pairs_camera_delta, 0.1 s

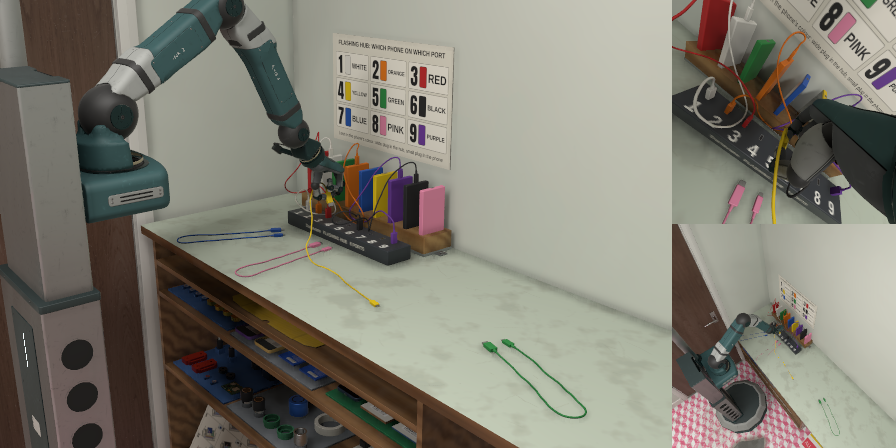R -18 -61 2135, 2 92 39, 78 -26 57, 4, tips 18 33 107, 18 59 109, 7 45 63. Base. Camera 732, -1 -95 -32

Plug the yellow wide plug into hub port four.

position x=+8 y=-1 z=+41 rotation rx=+1.2 ry=-0.3 rz=+1.2 grip=-4 thumb thumb_x=+1 thumb_y=+9 thumb_z=-5 index index_x=+2 index_y=-12 index_z=-6 middle middle_x=+0 middle_y=+0 middle_z=+0 | base forward=+0 left=+0 turn_left=+0.0
